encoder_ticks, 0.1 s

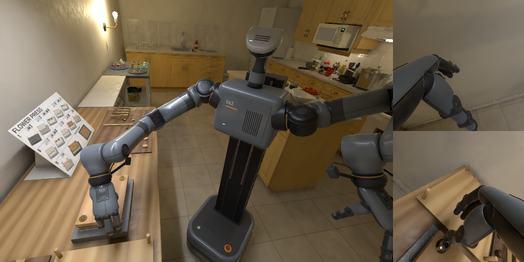R joints 48 40 -32 79 74 -71 -29, 678 -161 966, 0 0 -100, 52 86 0, 35, tips 20 21 123, 26 73 125, 6 73 125, -13 40 66. L joints 61 136 -60 130 -97 72 -99, 378 444 1116, -1 0 -100, -50 -87 1, 96, tips 17 13 122, 29 -106 123, 6 -107 125, -18 -107 121. Torso joints 693. Camera 839 223 1548, -72 -45 -53, -57 82 8
2590,2500,1690,2952,2893,1243,1718,35,20,21,123,26,73,125,6,73,125,-13,40,66,2741,3594,1362,3528,943,2864,922,96,17,13,122,29,-106,123,6,-107,125,-18,-107,121,693

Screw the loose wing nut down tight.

2600,2505,1700,2916,2919,1229,1667,33,16,23,123,26,73,125,6,73,125,-13,40,66,2742,3594,1363,3529,943,2865,923,96,17,13,122,29,-106,123,6,-107,125,-18,-107,121,693
